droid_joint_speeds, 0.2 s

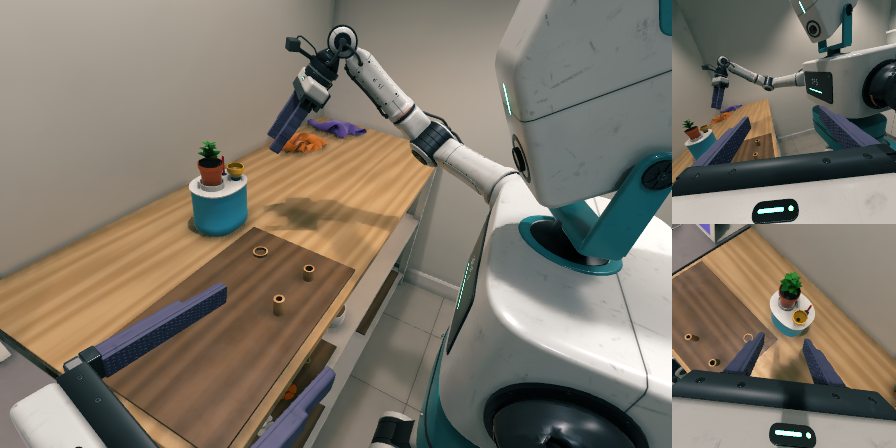R joints 84 42 -42 71 -103 99 -14, 627 -298 249, 42 30 -86, 60 -80 1, 72. L joints 23 46 16 110 -36 97 -46, 312 212 302, -19 -98 -7, -98 20 -5, 128. Torso joints 272. Base. Camera 189 394 590, 29 -77 -57, -90 -42 12

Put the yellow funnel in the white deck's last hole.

[-0.04, 0.28, 0.12, 0.53, 0.18, 0.21, 0.27, 0.21, 0.00, 0.00, 0.00, 0.00, 0.00, 0.00, 0.00, 0.00, 0.000, 0.000, 0.000, 0.00]
